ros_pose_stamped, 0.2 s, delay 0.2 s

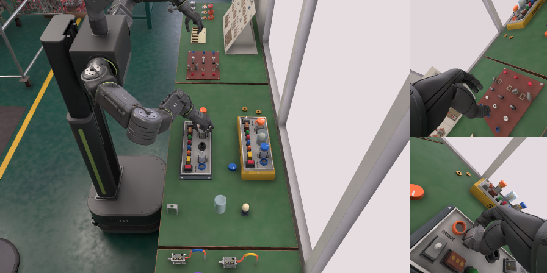R 441 -176 41, 1 0 -100, 100 0 1, 26, tips 13 20 104, 22 55 104, 4 62 104, -9 36 47, -19 35 43. L 391 360 191, 0 0 -100, -97 26 0, 36, tips 13 -15 105, 20 -64 106, 6 -64 105, -9 -34 55, -18 -33 50. Base. Camera 451 -1184 1090, 0 68 -74, 100 1 1
right_pose: {position: {x: 0.4405, y: -0.1764, z: 0.0413}, orientation: {x: 0.706, y: 0.709, z: 0.002, w: 0.003}}
right_gripper: {position: 0.0258}
right_thumb: {thumb_x: 0.0126, thumb_y: 0.0197, thumb_z: 0.1035}
right_index: {index_x: 0.0215, index_y: 0.0547, index_z: 0.1041}
right_middle: {middle_x: 0.0038, middle_y: 0.0617, middle_z: 0.1042}
right_ring: {ring_x: -0.0088, ring_y: 0.0362, ring_z: 0.0469}
right_little: {little_x: -0.0189, little_y: 0.0346, little_z: 0.0432}
left_pose: {position: {x: 0.3909, y: 0.3597, z: 0.1912}, orientation: {x: -0.609, y: 0.794, z: -0.001, w: 0.001}}
left_gripper: {position: 0.0364}
left_thumb: {thumb_x: 0.0129, thumb_y: -0.0148, thumb_z: 0.1046}
left_index: {index_x: 0.0197, index_y: -0.0639, index_z: 0.1057}
left_middle: {middle_x: 0.0057, middle_y: -0.0637, middle_z: 0.1049}
left_ring: {ring_x: -0.0086, ring_y: -0.0340, ring_z: 0.0552}
left_little: {little_x: -0.0180, little_y: -0.0330, little_z: 0.0500}
base: {forward: 0.0000, left: 0.0000, turn_left: 0.000}

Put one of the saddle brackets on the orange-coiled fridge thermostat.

right_pose: {position: {x: 0.4404, y: -0.1775, z: 0.0279}, orientation: {x: 0.706, y: 0.708, z: 0.000, w: 0.001}}
right_gripper: {position: 0.0111}
right_thumb: {thumb_x: 0.0164, thumb_y: 0.0504, thumb_z: 0.0915}
right_index: {index_x: 0.0186, index_y: 0.0428, index_z: 0.1002}
right_middle: {middle_x: 0.0044, middle_y: 0.0446, middle_z: 0.0986}
right_ring: {ring_x: -0.0086, ring_y: 0.0361, ring_z: 0.0467}
right_little: {little_x: -0.0186, little_y: 0.0345, little_z: 0.0433}
left_pose: {position: {x: 0.3921, y: 0.3595, z: 0.1910}, orientation: {x: -0.609, y: 0.794, z: 0.000, w: 0.000}}
left_gripper: {position: 0.0366}
left_thumb: {thumb_x: 0.0122, thumb_y: -0.0142, thumb_z: 0.1046}
left_ring: {ring_x: -0.0086, ring_y: -0.0343, ring_z: 0.0552}
left_little: {little_x: -0.0178, little_y: -0.0331, little_z: 0.0501}
base: {forward: 0.0001, left: 0.0000, turn_left: 0.000}
